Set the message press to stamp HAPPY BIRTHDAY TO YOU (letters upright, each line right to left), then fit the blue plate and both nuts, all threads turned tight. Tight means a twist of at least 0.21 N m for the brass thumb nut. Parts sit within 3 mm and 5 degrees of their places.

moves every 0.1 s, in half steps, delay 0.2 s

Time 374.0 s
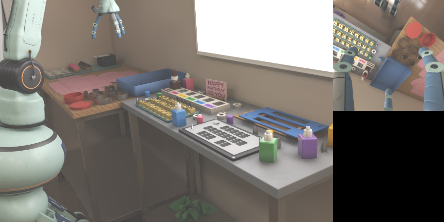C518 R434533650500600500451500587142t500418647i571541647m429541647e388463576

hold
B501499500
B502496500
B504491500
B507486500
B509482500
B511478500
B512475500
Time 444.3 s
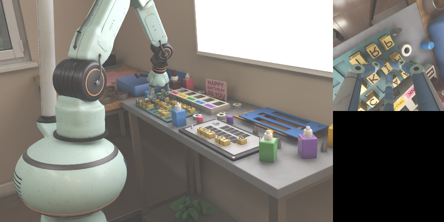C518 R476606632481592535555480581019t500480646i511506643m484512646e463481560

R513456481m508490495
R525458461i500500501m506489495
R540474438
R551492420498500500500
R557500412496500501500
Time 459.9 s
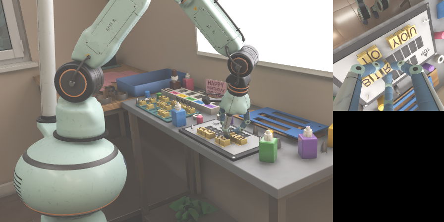C518 R538604514485593533551479583021t500480647i513507644m482511647e491482507

R501504496509500504500t500505499i499500500m506494497
Rt500505498i498499499m507494496
Rt500506498i497498498m508492495
Rt500506497i496498498m509491495
Rt500504499i500501500m505494497
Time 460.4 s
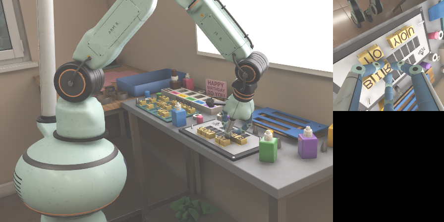C518 R538605513481589541552474581020t500481646i512506644m482511646e494485504

Rt500503499i503502502m504494498
Rt500502499i502501501m503496498
Rt500501500i500499500m501498500
Rt500499500i499499499m499500500
R500500502t500497500i501501499m498501500
Rt500495500i503502500m496502500
Rt500494500i508505502m495502500
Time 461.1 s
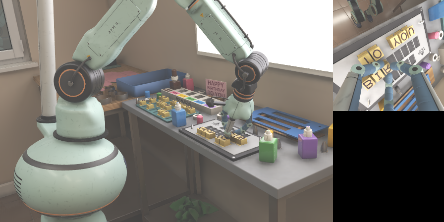C518 R538605513481589541552474581021t500480647i511506644m481512647e494485504

Ri509505503m497501500
Ri508504502m499500500
Rt500496501i505503502
Ri503502501
Rt500496501
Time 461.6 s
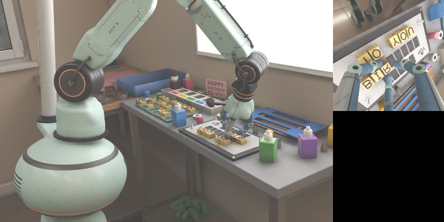C518 R538605514481589541552474581034t500476646i521512646m477514647e494485505

hold
R500500500t500495501
hold
R500496500t500495501
R500480500
R497464507t500498501i499500500m501499500
R483460529t500505499i495497498m505497498
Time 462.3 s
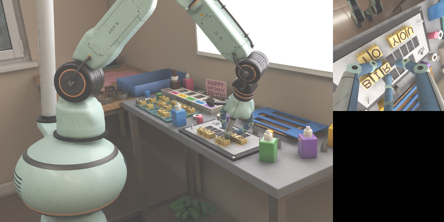C518 R539604514481589541552474581038t500472646i523513647m477514647e493484505

R466462559t500510497i491495496m509494496
R455468579t500502500i498499500m501499500
R449474588498500502500t500503499i497498499m503498499
R445478591498500502500t500498501i505503502m496502502
R447478591
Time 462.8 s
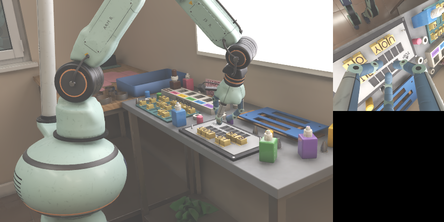C518 R531595528481590540552474581026t500477646i517510645m482510645e482475513

R448476593500502500500i504502502
R448478593
R447480591498500502500
R447482591498500502500
R443488591
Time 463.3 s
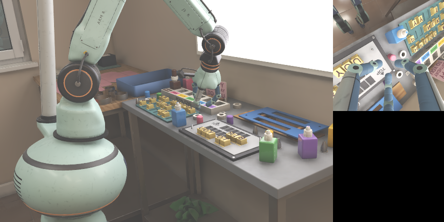C518 R517589553481590539553476581032t500476646i521512647m479512646e469468522

R439496590500502500500
R436506587
R438512584
R436520583500500502500
R434524583
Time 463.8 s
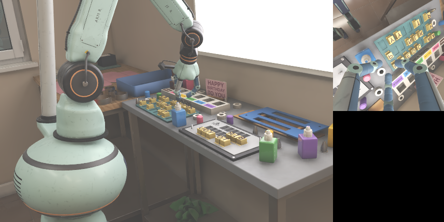C518 R501588578481591537554478581032t500476646i521512647m479512646e461465529

R434524583498502502500
R436524583
R434524583
R435524581500500500500
R439524576
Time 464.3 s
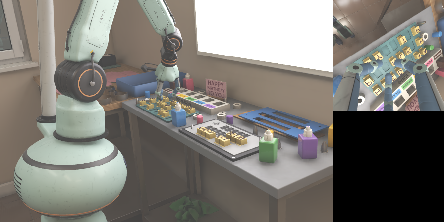C518 R483594601481591536555480581032t500476646i521512647m479512646e460468539

R447522568
R466526547500502502500
R482528524
R494518509
R498506502
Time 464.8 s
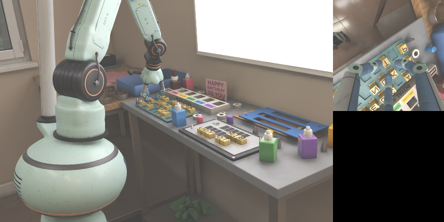C518 R470601618481592535556481581032t500476646i521512647m479512646e459473551

hold
hold
hold
R502508500500500498500
R502516500
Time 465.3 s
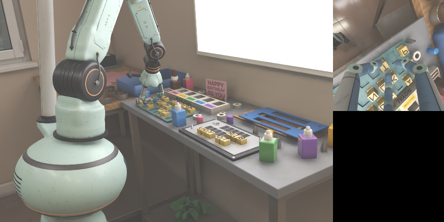C518 R469602618481591536556480581032t500476646i521512647m479512646e459473551

R500518500
R502516500
hold
hold
hold
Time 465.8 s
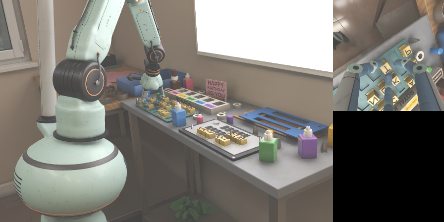C518 R470606618481592536556480581032t500476646i521512647m479512646e461475553

Rt500504501i495497500m504498501
hold
Rt500505500i495497500m504498500
Rt500502499i498499499m503498499
Rt500505497i495497497m507495496
Rt500508496i491495495m511493494
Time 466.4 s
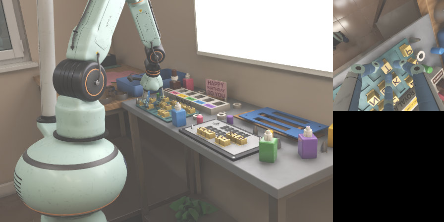C518 R470606618481592536556480581025t500479647i517509647m482511647e461475553

R500490500t500509496m510492494
R500472500i494497497
R509458492m508490496
R524452475498498498500m507490496
R543460456
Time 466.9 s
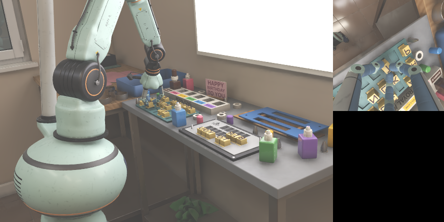C518 R470602618481592536555480581016t500480646i508505642m485512646e459472550

R562476436498500500500
R574486426m507489495
R576490423496500501500
R576492423
R576490423496500501500m506488495
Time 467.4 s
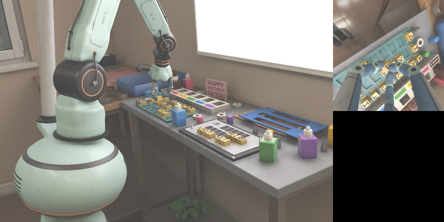C518 R485594603481592535555481581015t500480646i507504642m485512646e461468539

R576490423
R575492421496500499500
R573494418
R568498417496500501500
R560504414496500501500
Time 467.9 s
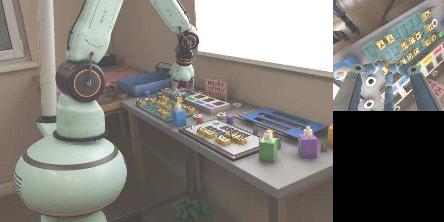C518 R505591581481593532555483582015t500480646i507504641m484511646e467468531

R555508409496500499500
R550510406
R548510404496500501500
R547512402
R546514404496500499500
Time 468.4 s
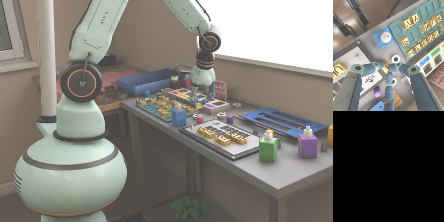C518 R520592556480593530555485582015t500480646i507504641m484511646e474471524

R545512402496502499500
R546512404496502501500m506488495
R541516413496500501500
R534520429
R524524451
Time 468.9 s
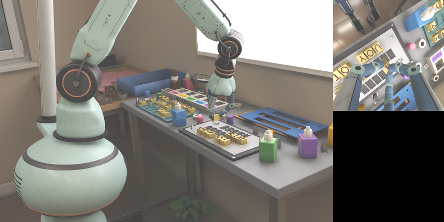C518 R531596529480594528556487582015t500480646i507504641m484511646e484476515

R512532477
R503528493
R500514500
R500504502498500500500
R500500502
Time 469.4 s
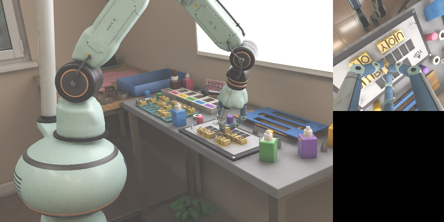C518 R536602520480594527556488582016t500480646i507504641m483510646e489480512

hold
hold
R500504498498500500500
R500508498496502501500
R502508500
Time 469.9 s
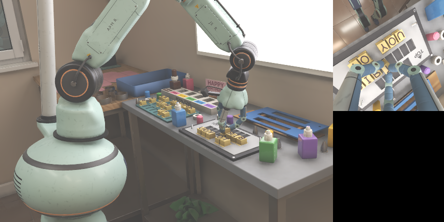C518 R536603520479594526556489582016t500480646i507504641m483510646e489480512

R502504500500500498500
R500502498503500493500
R498502498506498489500
R496500501506498491500
R496500501504500497500
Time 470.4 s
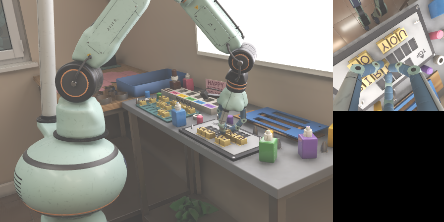C518 R536604520484595527556486582016t500480646i507504641m483510646e488480512

R498502498507500503500
R501504496514500508500
R503506493516500509500
R503506495514500508500
R502502498509500504500
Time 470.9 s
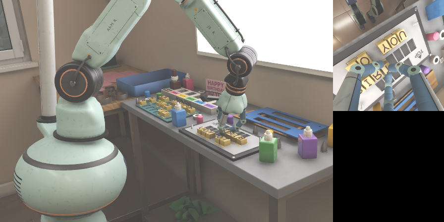C518 R536605519481592536556480581016t500480646i507504641m483510646e491482509

hold
R500500500
hold
hold
Rt500504498m504494498
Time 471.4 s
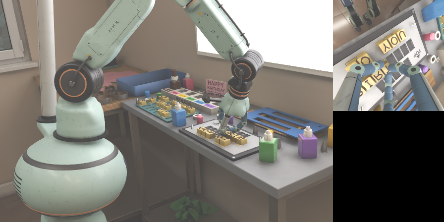C518 R536605519479590539556478580016t500480646i507504641m483510646e492483508

Rt500499500m501500500
Rt500498500i502501500m498501500
Rt500496500i504502501m496502500
Rt500495500i509505502m495502500
Rt500495500i511506503m495502500
Rt500498500i510506503m498501500
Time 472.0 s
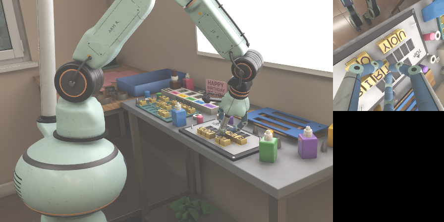C518 R536605519479590539556478580022t500476646i509505642m480512647e492483508

Ri508504503
Rt500499501i505503502
hold
R500500500
Rt500498501
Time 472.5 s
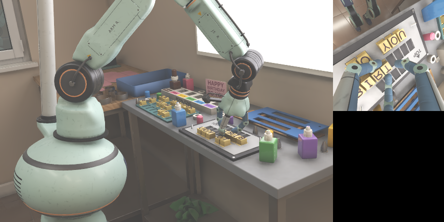C518 R536605519479590539556478580036t500474646i522513646m477513647e492483508

R502500502
hold
R500490502t500499500
R500474502t500500499
R495466517t500504499i498499500m503498499
R484470546t500508498i494496498m507496497
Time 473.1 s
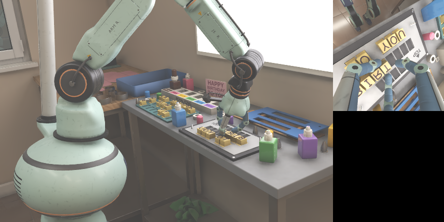C518 R536603520479590539556478580037t500473647i522513646m477513647e491482508

R474482572t500502499i498499499m502499499
R469492587498500500500t500504498i495497498m505497498
R468498593t500497501i503502502m497502502
R466502595500500498500
R466502595500500498500m497502502
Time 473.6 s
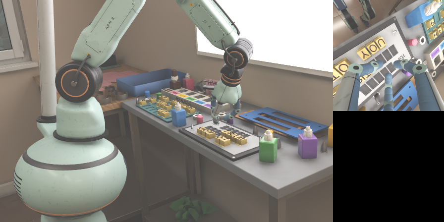C518 R531598536479590538556479580026t500478645i518510645m482510645e484477517

R466500595
R467500597500498500500
R466502595
R466502595500500498500
R466500595
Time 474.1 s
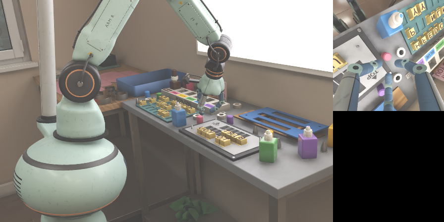C518 R522599562480591537555480581033t500475646i521512647m479512647e479475528

R470500591500500500500
R472502584
R479508565500500500500
R486518537
R493520516
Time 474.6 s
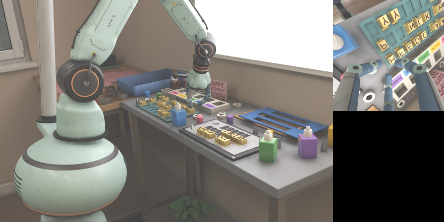C518 R514599587481591536555480581033t500475646i521512647m479512647e476476538

R499510504
hold
hold
R500508498500502500500
R498516498
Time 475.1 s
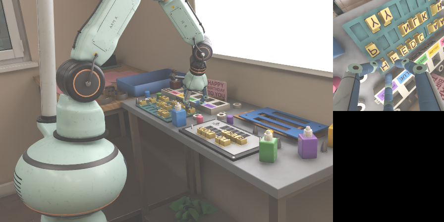C518 R513602590481591536555480581033t500475646i521512647m479512647e477478540

R498518500500504498500
R500514500500504498500
R500508500
hold
hold
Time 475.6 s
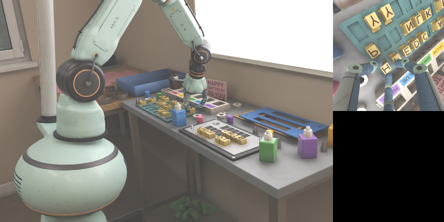C518 R513606590482592536557480580033t500475646i521512647m479512647e479479540

Rt500505500i495497500m505497500
hold
Rt500505500i495497500m505497500
Rt500501500i498499499m503498499
Rt500504498i495497497m506495496
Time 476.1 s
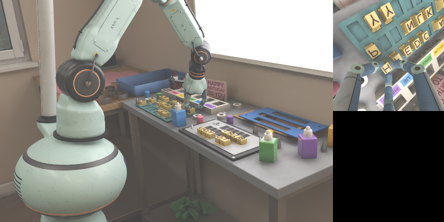C518 R513606590482592536557480580025t500479647i517510647m482511648e479479541

Rt500507496i491495495m510493494
R500498500t500509496i491495495m510492494
R500484500t500509496
R499466496i497498499m508491496
R505456481m507490496
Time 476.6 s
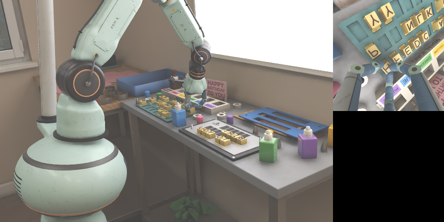C518 R513605590482592536557480580016t500480646i507504642m485512646e478478540

R513456461498500500500t500508497
R523472435496500501500
R529492413496500501500m506489496
R532502405496498503500
R531502403494498501500
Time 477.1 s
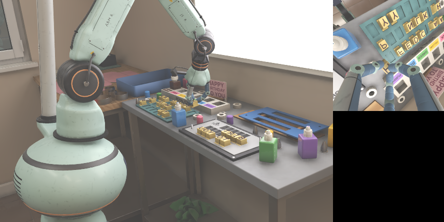C518 R517596577482592534557481580015t500480646i507504642m485512646e475473532

R531502403494498501500m506488495
R532502405494500501500
R534502405494500501500
R531502403494498501500
R531502403494498501500
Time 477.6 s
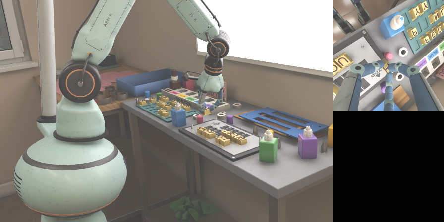C518 R525596550481593531557485581015t500480646i506504642m484511646e479474523

R530502409
R527508424496500499500
R520516444496498501500
R512526467496498501500
R504530487
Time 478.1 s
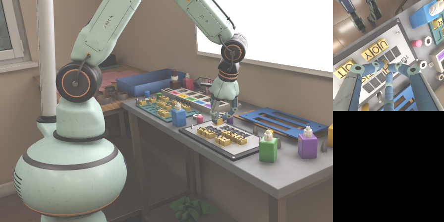C518 R532598528480594528556488582015t500480646i506504642m484511646e484477515

R500520498
hold
hold
Rm506488496
hold
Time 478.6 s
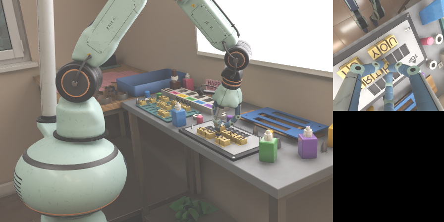C518 R532603526480594527556489582015t500480646i506504642m484511646e487479515

hold
R502504500496502503500
R504510499492504503500
R504508501494504503500
hold
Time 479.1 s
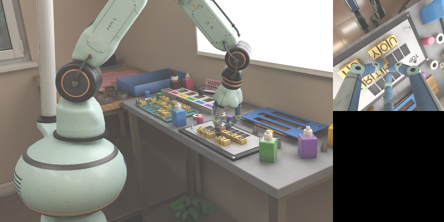C518 R533604526478595524557492582016t500480646i506504642m482510647e488480515

R500502500503500493500
R496502499506498489500
R496502499504498491500
R498502502504500497500
R498502500507500503500
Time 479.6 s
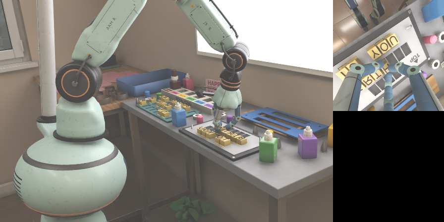C518 R533604526483595526556488582016t500480646i506504642m483510647e487478515

R501504496514500508500
R503506493516500509500
R503504493514500508500
R501502496509500504500
hold
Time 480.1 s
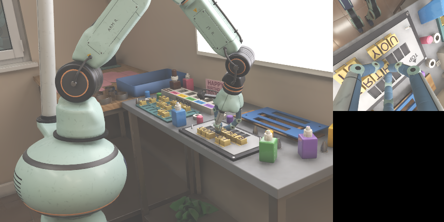C518 R533605525478591536557482580016t500480646i506504642m483510647e491482512

R500502500
hold
hold
Rt500506498m506493496
Rt500502499m502497499
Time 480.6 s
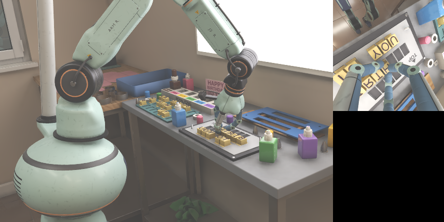C518 R533605525478590537557481580015t500480646i506504642m483510647e491482511

Rt500499500i501501500m499500500
Rt500497500i503502500m497501500
Rt500495500i505503501m495502500
Rt500494500i511506503m493503500
Rt500497500i512507504m495502500
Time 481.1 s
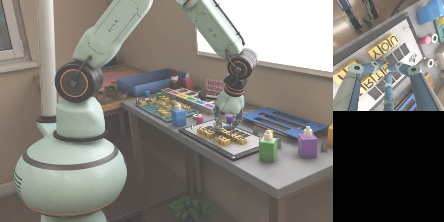C518 R533605525478590537557481580022t500476647i509505642m481512647e491482511

Ri510506503m498501500
Ri506504502
Ri504502501
hold
R502500502
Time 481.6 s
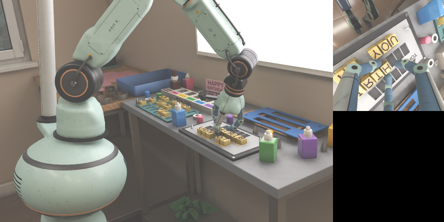C518 R533605525478590537557481580036t500473646i521513646m476514647e491482511

hold
R502498502
R500494500
R500480502
R496466509m501499499
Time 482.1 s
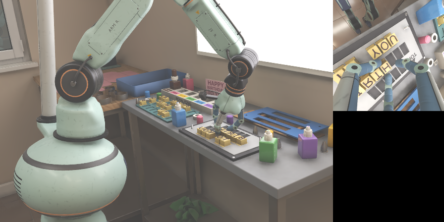C518 R533605525478590537557481580037t500473646i523513646m476514647e491482511

R484468537t500504499i496498499m505497498
R472478568t500502500i499499501m502499500
R465490590500500498500t500503499i497498499m504498499
R461498600t500499501i501501501m499501501
R459500601t500500501m499500501
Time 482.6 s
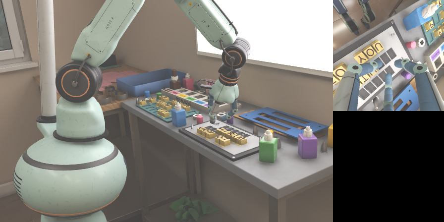C518 R528598538478590537557481580032t500476646i521512646m480512646e484476517

R460500603500498498500i501501501
R460502603
R459500601
R459500601502500500500
R461500600502500498500
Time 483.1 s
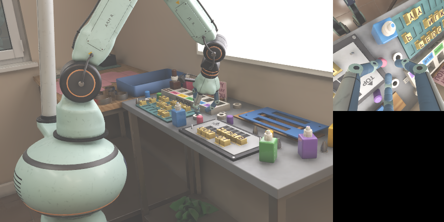C518 R518598567479591536556481581033t500476647i522513647m478512647e477474529

R462502602
R460502603
R459500601500500500500
R461500600
R464500594502498498500
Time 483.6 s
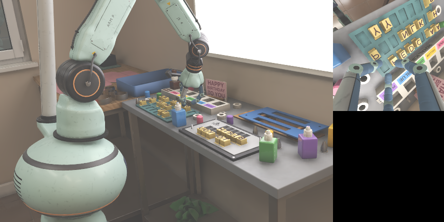C518 R507599595480591535556481581033t500476647i521513647m478512647e473475540

R467502587
R478512559
R489522530
R496516513
R498506502
